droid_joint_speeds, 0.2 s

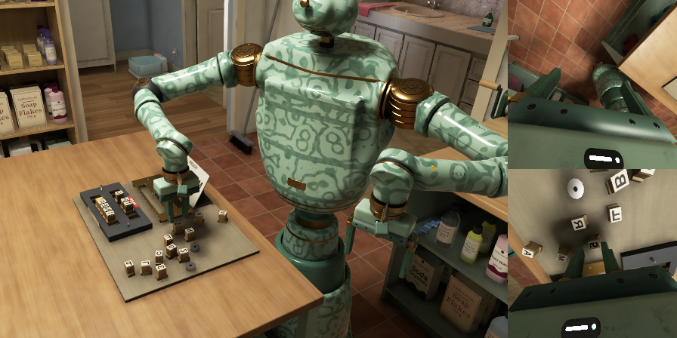R joints 72 50 -86 114 101 -100 29, 412 -219 67, -1 0 -100, 92 -40 -1, 32. L joints 77 70 -70 121 123 -116 89, 396 322 182, 0 0 -100, 0 -100 0, 110. Torso joints 348. Base. Camera 1166 506 799, -73 -47 -49, -56 83 4

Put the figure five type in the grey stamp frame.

[-0.08, -0.05, 0.00, -0.11, -0.10, 0.06, -0.11, 0.71, 0.00, 0.00, 0.00, 0.00, 0.00, 0.00, 0.00, 0.00, 0.000, 0.000, 0.000, 0.00]
